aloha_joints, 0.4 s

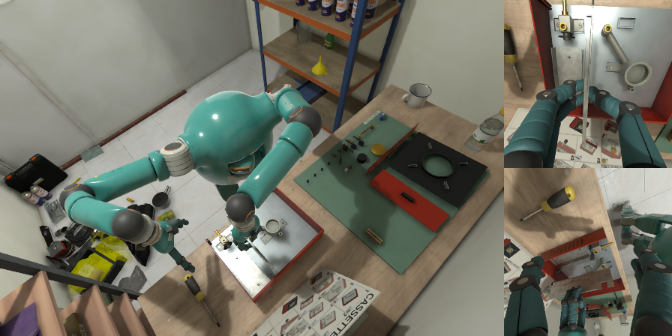R joints 135 113 -85 119 -55 94 51, 364 -333 201, 7 25 -96, -98 20 -1, 126, tips 0 -75 145, 12 74 147, -12 74 147. L joints 148 19 -99 68 -48 79 172, 445 -159 156, 1 -5 -100, -17 98 -5, 0, tips 0 6 144, 12 -6 146, -12 -6 146. Torso joints 411. Base. Camera 727 -192 972, -52 18 -83, 51 85 -13
[2.588, 0.324, -1.725, 1.186, -0.845, 1.372, 3.009, 0.00, 0.000, 0.006, 0.144, 0.012, -0.006, 0.146, -0.012, -0.006, 0.146, 2.362, 1.978, -1.490, 2.082, -0.953, 1.640, 0.883, 1.00, 0.000, -0.075, 0.145, 0.012, 0.074, 0.147, -0.012, 0.074, 0.147, 0.411, 0.000, 0.000, 0.000]

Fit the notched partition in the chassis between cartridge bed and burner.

[2.609, 0.299, -1.757, 1.186, -0.812, 1.332, 3.012, 0.00, 0.000, -0.020, 0.127, 0.012, 0.015, 0.133, -0.012, 0.015, 0.133, 2.362, 1.978, -1.490, 2.082, -0.953, 1.640, 0.883, 1.00, 0.000, -0.076, 0.145, 0.012, 0.074, 0.146, -0.012, 0.074, 0.146, 0.411, 0.000, 0.000, 0.000]
